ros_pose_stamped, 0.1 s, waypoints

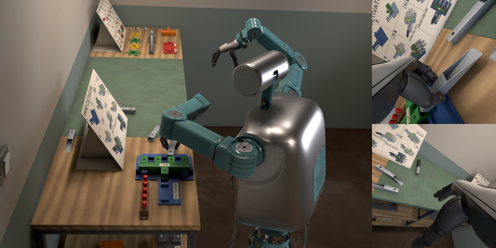R 417 -384 302, 0 0 -100, 100 0 0, 96, tips 15 -12 123, 21 106 124, 4 106 125. L 489 -23 47, -11 26 -96, -91 -42 -1, 20, tips 16 -29 124, 24 -64 125, 7 -64 126. Base. Camera -274 1461 1137, 37 -78 -50, -89 -45 5
right_pose: {position: {x: 0.4166, y: -0.3844, z: 0.3020}, orientation: {x: 0.707, y: 0.707, z: 0.000, w: 0.000}}
right_gripper: {position: 0.0960}
right_thumb: {thumb_x: 0.0150, thumb_y: -0.0120, thumb_z: 0.1231}
right_index: {index_x: 0.0212, index_y: 0.1056, index_z: 0.1243}
right_middle: {middle_x: 0.0040, middle_y: 0.1063, middle_z: 0.1253}
left_pose: {position: {x: 0.4894, y: -0.0231, z: 0.0465}, orientation: {x: -0.834, y: 0.533, z: 0.117, w: 0.081}}
left_gripper: {position: 0.0198}
left_thumb: {thumb_x: 0.0159, thumb_y: -0.0291, thumb_z: 0.1245}
left_index: {index_x: 0.0236, index_y: -0.0636, index_z: 0.1251}
left_middle: {middle_x: 0.0068, middle_y: -0.0643, middle_z: 0.1256}
base: {forward: 0.0000, left: 0.0000, turn_left: 0.000}

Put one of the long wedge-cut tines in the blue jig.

right_pose: {position: {x: 0.4166, y: -0.3845, z: 0.3020}, orientation: {x: 0.707, y: 0.707, z: 0.000, w: 0.000}}
left_pose: {position: {x: 0.4863, y: -0.0185, z: 0.0471}, orientation: {x: -0.849, y: 0.517, z: 0.095, w: 0.064}}
left_gripper: {position: 0.0051}
left_thumb: {thumb_x: 0.0152, thumb_y: -0.0465, thumb_z: 0.1193}
left_index: {index_x: 0.0226, index_y: -0.0562, index_z: 0.1227}
left_middle: {middle_x: 0.0059, middle_y: -0.0551, middle_z: 0.1217}
base: {forward: -0.0004, left: 0.0000, turn_left: 0.000}
